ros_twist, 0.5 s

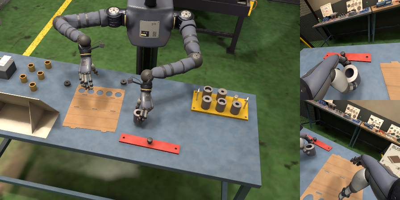R 523 -307 195, 5 29 -96, 98 -18 0, 96, tips 15 -12 123, 21 106 124, 4 106 125, -13 107 122, -28 104 102. L 664 -51 78, 11 -32 -94, -94 -33 0, 48, tips 14 -14 124, 24 -76 126, 6 -78 126, -10 -41 57, -22 -42 51. Base. Camera 1789 -56 1371, -69 4 -72, 0 100 5

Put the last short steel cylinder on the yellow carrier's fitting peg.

right_twist: {linear: {x: 0.000, y: 0.000, z: 0.000}, angular: {x: 0.00, y: 0.00, z: 0.00}}
right_gripper: {position: 0.096}
right_thumb: {thumb_x: 0.000, thumb_y: 0.000, thumb_z: 0.000}
right_index: {index_x: 0.000, index_y: 0.000, index_z: 0.000}
right_middle: {middle_x: 0.000, middle_y: 0.000, middle_z: 0.000}
right_ring: {ring_x: 0.000, ring_y: 0.000, ring_z: 0.000}
right_little: {little_x: 0.000, little_y: 0.000, little_z: 0.000}
left_twist: {linear: {x: 0.001, y: 0.001, z: 0.017}, angular: {x: 0.00, y: 0.00, z: 0.00}}
left_gripper: {position: 0.033}
left_thumb: {thumb_x: 0.000, thumb_y: 0.000, thumb_z: 0.000}
left_index: {index_x: 0.000, index_y: 0.000, index_z: 0.000}
left_middle: {middle_x: 0.000, middle_y: 0.000, middle_z: 0.000}
left_ring: {ring_x: 0.000, ring_y: 0.000, ring_z: 0.000}
left_little: {little_x: 0.000, little_y: 0.000, little_z: 0.000}
cmd_vel: {linear: {x: 0.000, y: 0.000}, angular: {z: 0.000}}
